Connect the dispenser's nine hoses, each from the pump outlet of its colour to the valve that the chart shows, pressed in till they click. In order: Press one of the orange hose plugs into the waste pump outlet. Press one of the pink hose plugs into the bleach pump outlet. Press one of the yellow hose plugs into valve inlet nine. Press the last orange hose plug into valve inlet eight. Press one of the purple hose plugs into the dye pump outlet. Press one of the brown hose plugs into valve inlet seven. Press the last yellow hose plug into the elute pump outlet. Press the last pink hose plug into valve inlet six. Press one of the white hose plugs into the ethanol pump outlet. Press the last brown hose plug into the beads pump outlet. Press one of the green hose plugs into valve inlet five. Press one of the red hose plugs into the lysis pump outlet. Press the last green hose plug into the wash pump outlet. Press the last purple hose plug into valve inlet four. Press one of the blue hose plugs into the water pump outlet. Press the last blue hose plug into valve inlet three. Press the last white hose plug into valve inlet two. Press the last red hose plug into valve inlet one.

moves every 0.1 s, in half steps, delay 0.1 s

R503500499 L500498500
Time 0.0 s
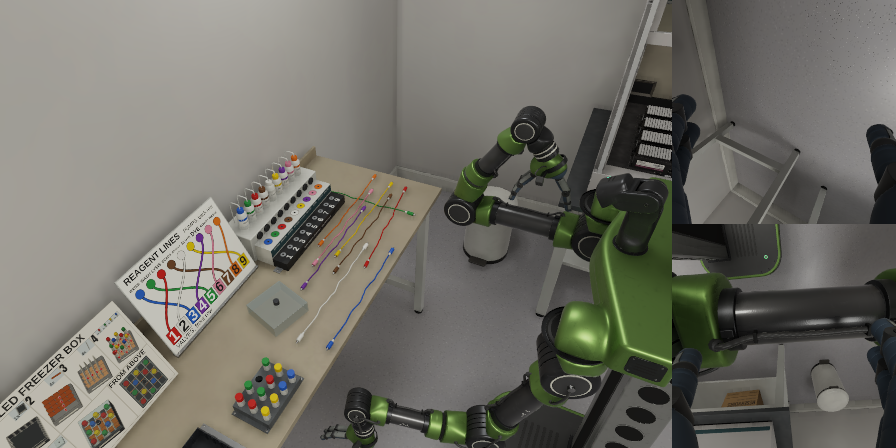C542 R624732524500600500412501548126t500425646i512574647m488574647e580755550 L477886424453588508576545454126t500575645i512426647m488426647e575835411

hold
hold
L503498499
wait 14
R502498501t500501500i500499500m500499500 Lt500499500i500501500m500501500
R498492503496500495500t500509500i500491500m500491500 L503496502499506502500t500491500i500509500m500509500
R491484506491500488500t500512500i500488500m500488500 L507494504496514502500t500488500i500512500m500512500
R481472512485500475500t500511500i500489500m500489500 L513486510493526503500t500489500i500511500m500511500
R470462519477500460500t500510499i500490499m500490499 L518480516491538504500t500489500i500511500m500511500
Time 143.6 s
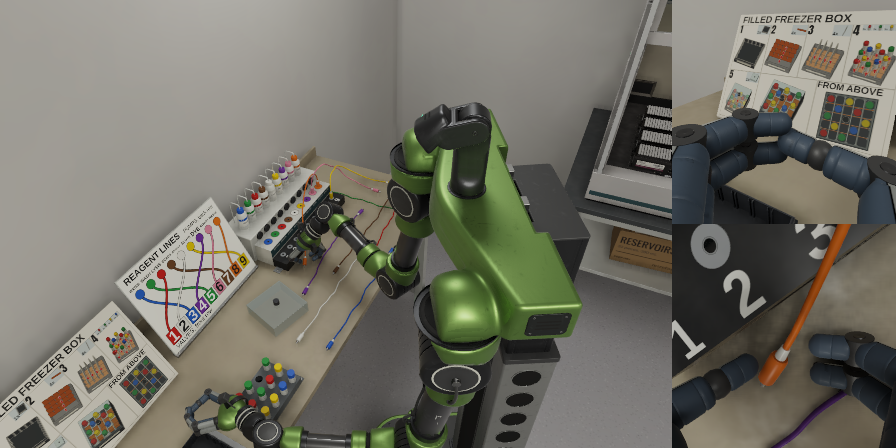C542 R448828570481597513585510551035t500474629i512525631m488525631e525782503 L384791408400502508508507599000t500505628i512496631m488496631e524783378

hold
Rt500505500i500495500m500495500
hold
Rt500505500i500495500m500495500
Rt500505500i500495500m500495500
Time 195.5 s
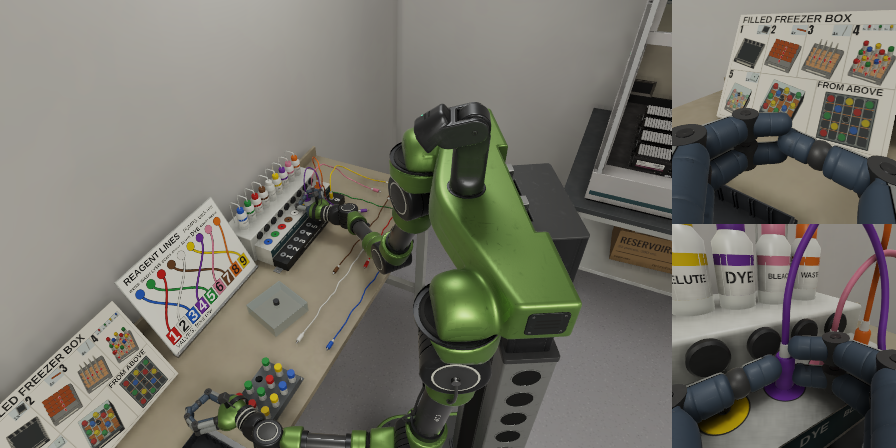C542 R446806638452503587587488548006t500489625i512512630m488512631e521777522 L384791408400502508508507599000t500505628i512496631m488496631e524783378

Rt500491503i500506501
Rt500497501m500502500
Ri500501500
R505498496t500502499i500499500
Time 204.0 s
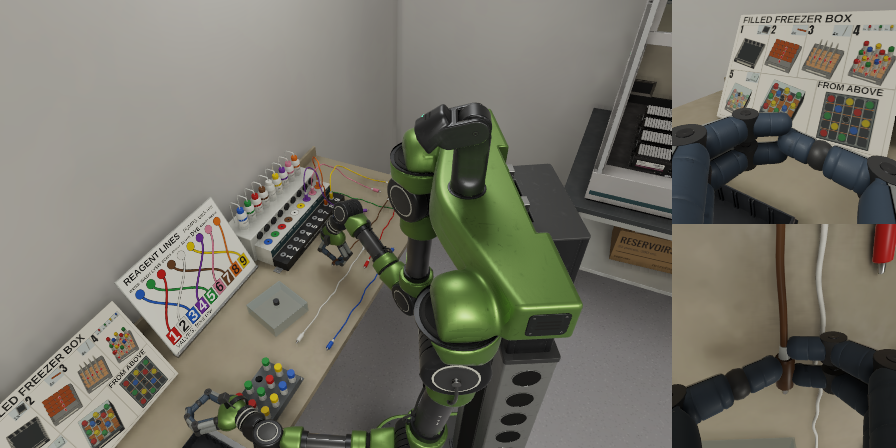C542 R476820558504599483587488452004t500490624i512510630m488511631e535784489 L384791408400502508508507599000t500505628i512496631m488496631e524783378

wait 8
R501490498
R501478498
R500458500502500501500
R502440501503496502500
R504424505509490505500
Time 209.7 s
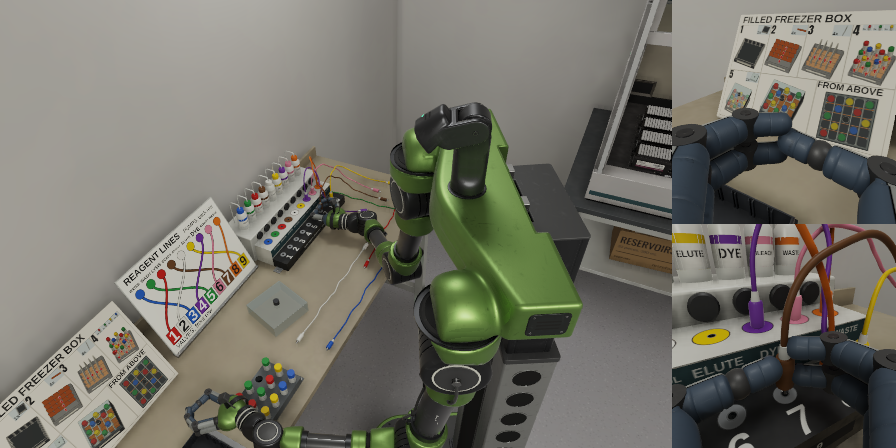C542 R460811629446504584583492554004t500490624i512510630m488511631e528780514 L384791408400502508508507599000t500505628i512496631m488496631e524783378

R496510507
R498508503
R501510498
R504514498
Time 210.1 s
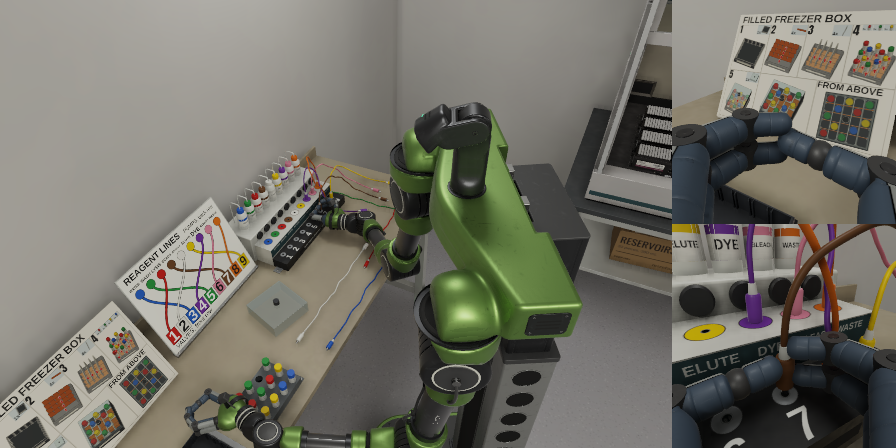C542 R459813631446505584583492554004t500490624i512510630m488511631e527779516 L384791408400502508508507599000t500505628i512496631m488496631e524783378

R504518498
R503526499
R501532498
R501536498
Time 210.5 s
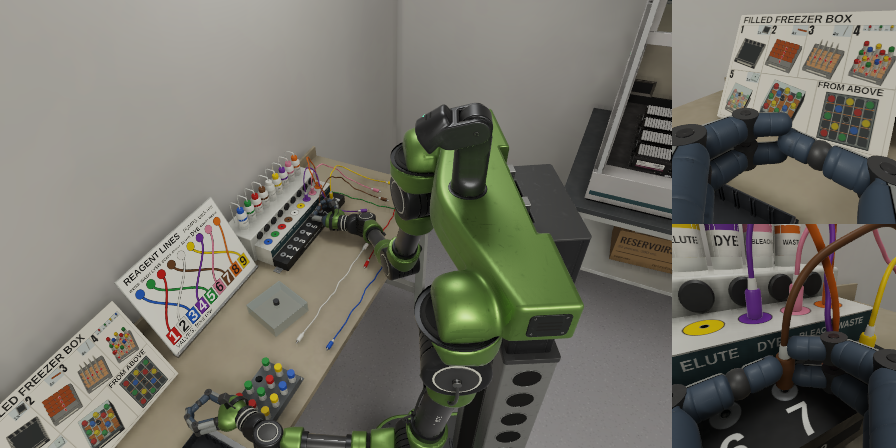C542 R459815631446504584583491554004t500490624i512510630m488511631e527779517 L384791408400502508508507599000t500505628i512496631m488496631e524783378

R502540497
hold
hold
R504518498
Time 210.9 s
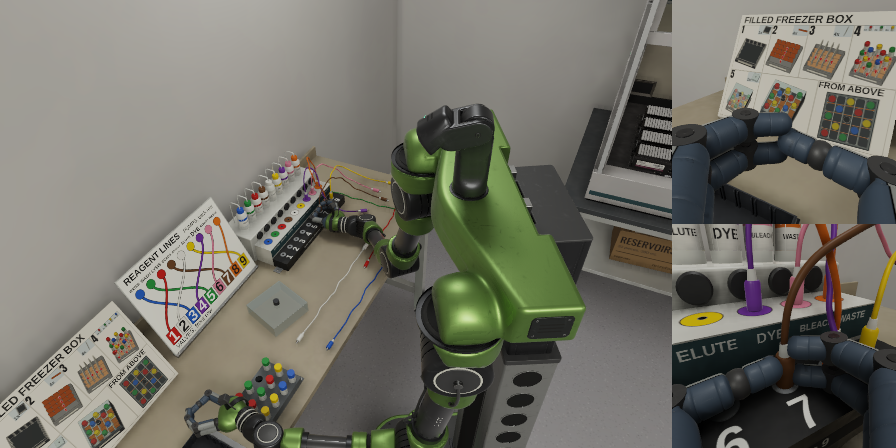C542 R459816631446504584583491554003t500490624i512510630m488511631e526778519 L384791407400502508508507599000t500505628i512496631m488496631e524783378

R504506498
R504498498
R504494498
R504492498
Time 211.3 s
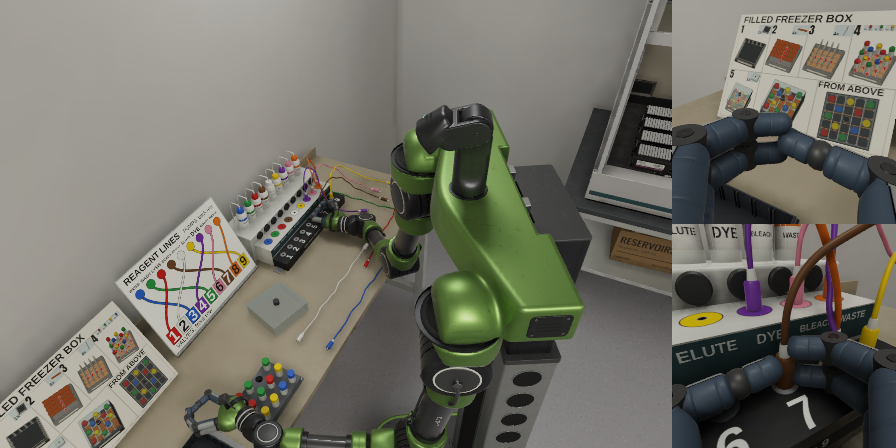C542 R459816631446505584583491554003t500490624i512510630m488511631e527779518 L384792408400502508508507599000t500505628i512496631m488496631e524783378

hold
hold
Rt500513493i500485491m500484490
Rt500512493i500486491
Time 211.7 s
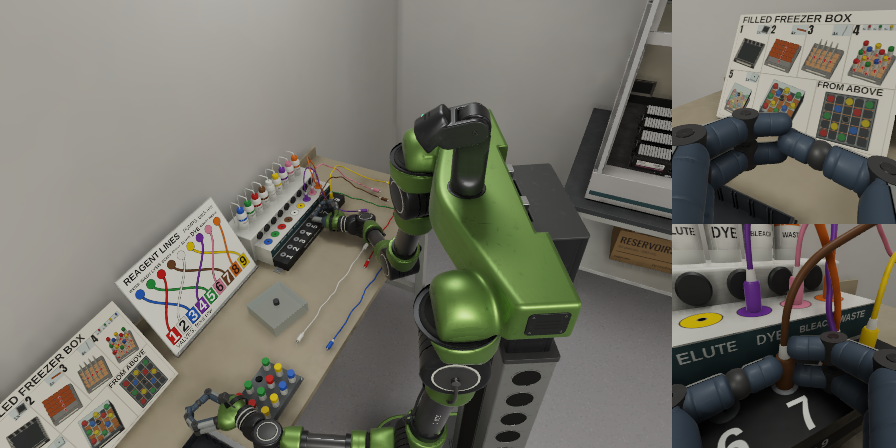C542 R459816631446506584583492555003t500490624i512510630m488511631e527779517 L384791408400502508508507599000t500505628i512496631m488496631e524783378

Rt500514491i500484490m500483489
Rt500517489i500483488m500481487
hold
hold
hold
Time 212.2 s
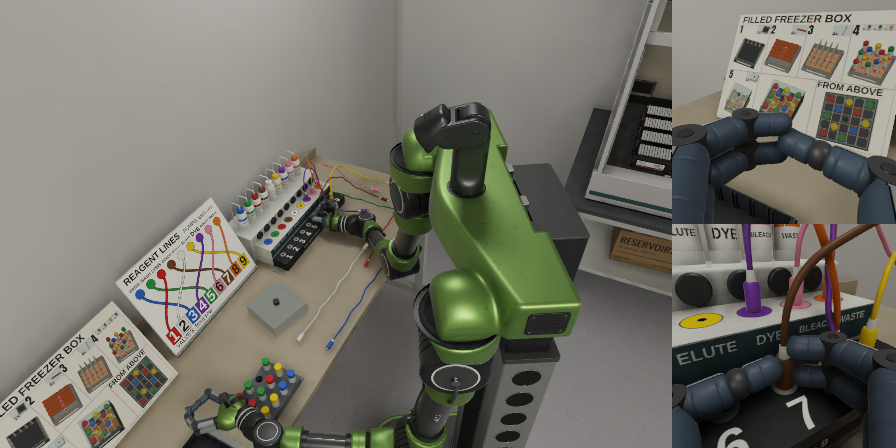C542 R459816631446505584583492554003t500490624i512510630m488511631e527779517 L384791408400502508508507599000t500505628i512496631m488496631e524783378

hold
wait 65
Ri500483489 L505498503502502497500
R502494497t500511494i500489492m500487491 L508498510504504493500t500504501i500497500m500497500
R504494493t500499501i500500497m500499496 L512500523509510485500t500511501i500490500m500490500
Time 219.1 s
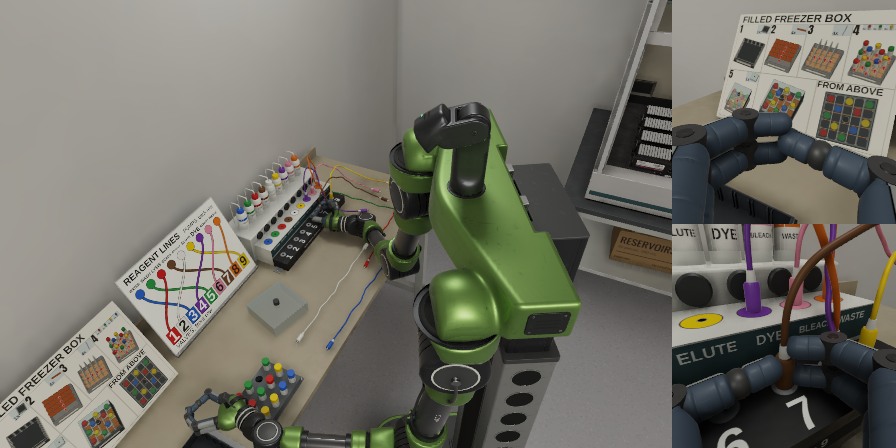C542 R459816631446505584583492554003t500490624i512510630m488511631e527779517 L384791408400502508508507599000t500505628i512496631m488496631e524783378

R506492490t500491505i500508500m500507499 L518504536513514475500t500515501i500485500m500485500
R511486481t500489505i500509500m500508499 L524508550516518463500
R516484470t500489505i500509501m500508501 L531512561516520454500
R521476457t500495502i500504501m500504501 L536518568515518444500
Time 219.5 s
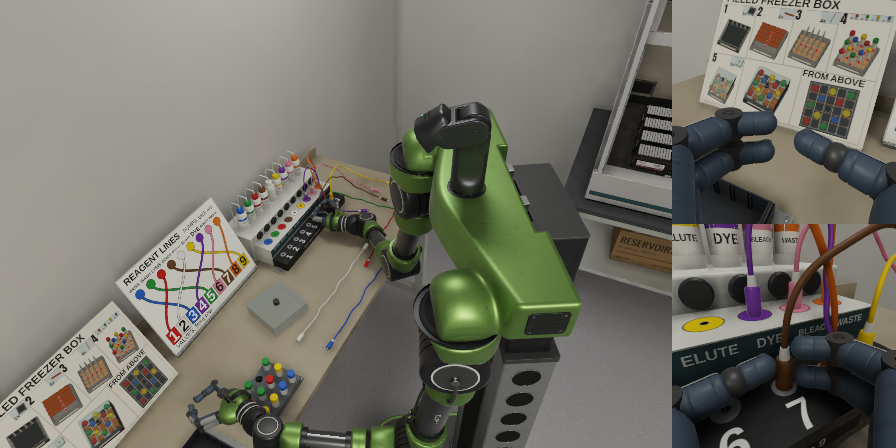C542 R460815630446505584583492554015t500484628i512515630m488516630e528780515 L386792414402513515515500599016t500518629i512485631m488485631e524783379

R525468447t500499500 L540524569514516438500
R528456438 L542528565511512432500
R529446429m500499500 L544530559508508430500
R530440420t500501500 L541528553504502428500
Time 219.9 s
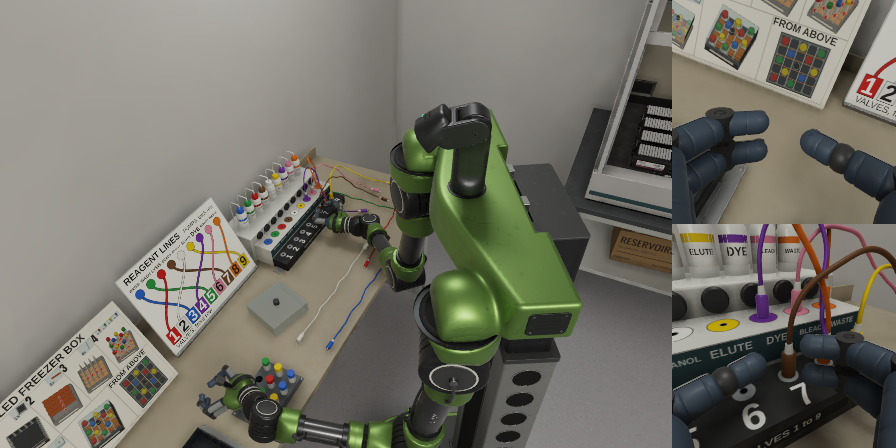C542 R463810623446506584583492554024t500479630i512519631m488520631e531782505 L392797425413541526522486597021t500520629i512481631m488481631e522783380

R530440413 L539530547501496426500
R532448405 L536526541497488423500
R533456399 L535524538493482423500
R531468402500500500500 L531518533490476424500
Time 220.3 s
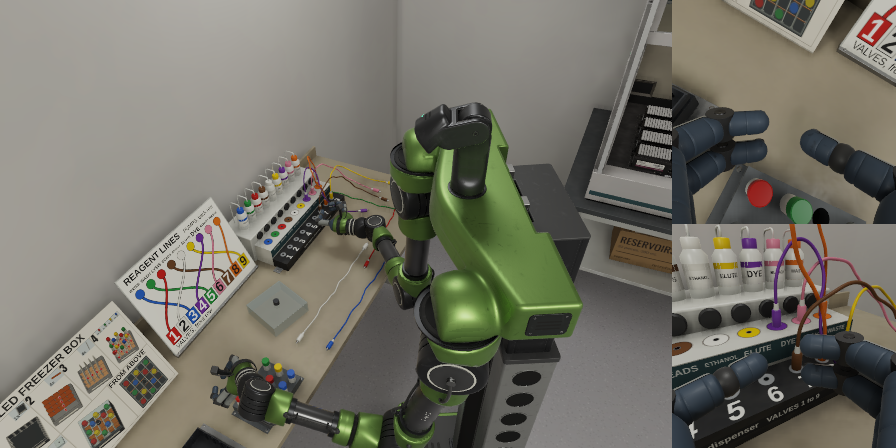C542 R467802609446506584583491554022t500480630i512519631m488519631e535784490 L399802434435572526514477596021t500520629i512481631m488481631e515782382

R528478412 L528512531487472424500
R523488432 L523506528486466426500
R517494449499500502500 L518500528484464430500
R510496471 L515494525482464440500
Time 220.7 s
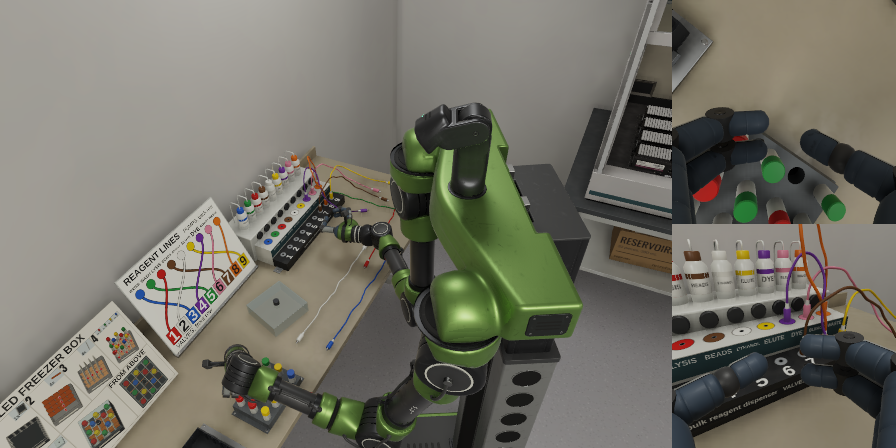C542 R472798595446506584583491554022t500480630i512519631m488519631e539783475 L404806439468594514492482598021t500520629i512481631m488481631e503777388

L511490521483468450500
R503498495500500500500 L510490515487476464500
L506492509491482476500
L506494506495490485500
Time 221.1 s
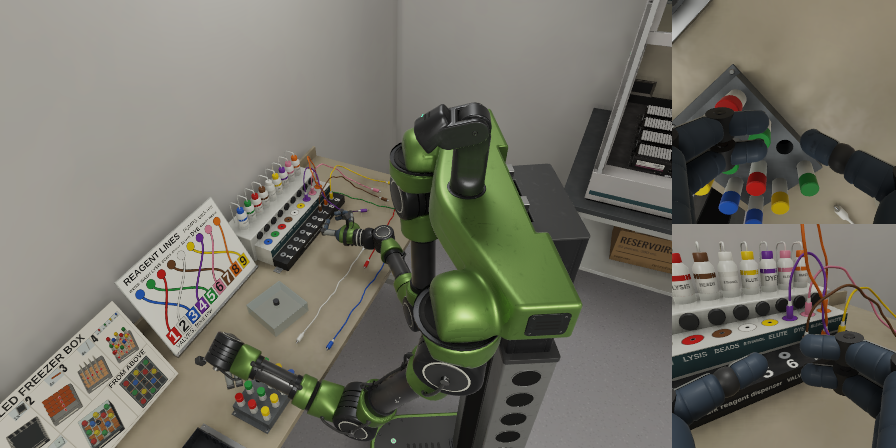C542 R473797592446506584584492554022t500480630i512519631m488519631e540783472 L406805442495600502471497596021t500520629i512481631m488481631e492771394

hold
L503498499
hold
hold
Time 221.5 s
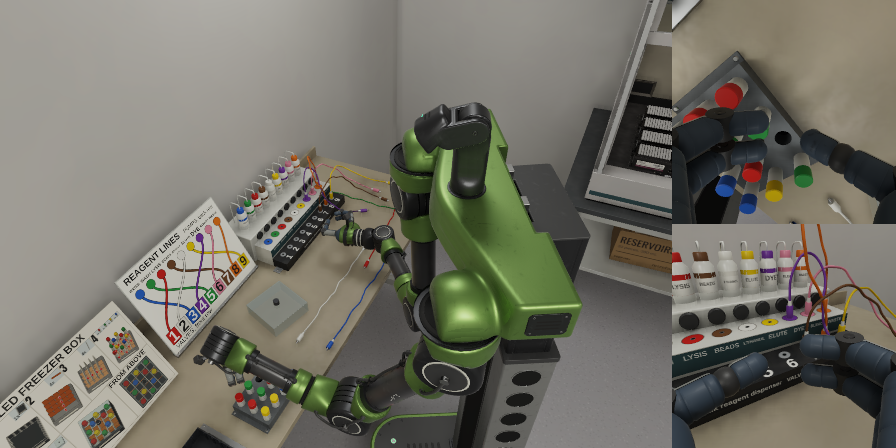C542 R473797592446507584584492554022t500480630i512519631m488519631e540783472 L407805443502600500467501594021t500520629i512481631m488481631e490770396

hold
hold
L500500496
hold
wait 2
